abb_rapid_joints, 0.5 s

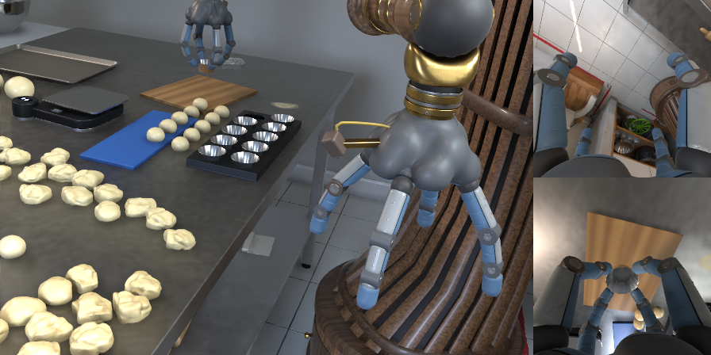R joints 82 53 -101 97 51 -85 -82, 570 -473 94, 0 0 -100, -21 98 0, 56, tips 0 -38 178, 39 -1 178, 0 37 178, -37 0 179. L joints -1 49 79 87 -48 -97 55, 532 676 166, 0 0 -100, 71 -71 0, 195, tips 0 110 179, 110 0 179, 0 -110 179, -110 0 179. Torso joints 517. Base. Camera 888 1231 543, -27 -86 -42, -96 26 9
T_ROB_R: MoveAbsJ [82.0,52.7,-101.1,96.9,51.2,-85.1,-81.9], vmax, fine, tool0;
T_ROB_R: g_MoveTo 55.6;
T_ROB_R: Set_thumb [0.0,-37.9,178.0];
T_ROB_R: Set_index [38.5,-0.5,178.5];
T_ROB_R: Set_middle [-0.3,37.3,178.0];
T_ROB_R: Set_ring [-37.2,0.3,178.9];
T_ROB_L: MoveAbsJ [-1.0,49.0,78.5,87.5,-48.2,-96.9,55.5], vmax, fine, tool0;
T_ROB_L: g_MoveTo 195.4;
T_ROB_L: Set_thumb [0.0,109.7,178.9];
T_ROB_L: Set_index [109.8,0.0,178.8];
T_ROB_L: Set_middle [0.0,-109.8,178.8];
T_ROB_L: Set_ring [-109.8,0.0,178.8];
Set_torso [517.3];
Set_base [0.0,0.0,0.0];

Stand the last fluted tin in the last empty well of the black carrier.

T_ROB_R: MoveAbsJ [80.7,48.1,-106.8,108.1,45.4,-90.0,-68.5], vmax, fine, tool0;
T_ROB_R: g_MoveTo 41.0;
T_ROB_R: Set_thumb [0.0,-35.4,177.4];
T_ROB_R: Set_index [31.2,-0.4,175.9];
T_ROB_R: Set_middle [-0.1,33.1,176.0];
T_ROB_R: Set_ring [-29.6,0.3,176.2];
T_ROB_L: MoveAbsJ [-0.9,49.0,78.6,87.3,-48.1,-96.8,55.5], vmax, fine, tool0;
Set_torso [518.2];
Set_base [0.1,0.0,0.0];
